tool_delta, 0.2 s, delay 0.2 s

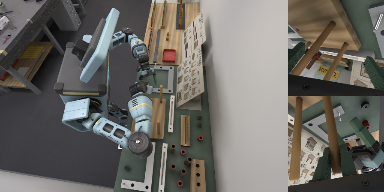R -50 855 593, 24 77 59, -92 0 38, 17. L -43 947 671, 19 71 -68, 75 34 56, 110. Base. Camera 1084, -8 85 52, 100 9 0

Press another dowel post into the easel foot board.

R505500506500500500483 B500500500
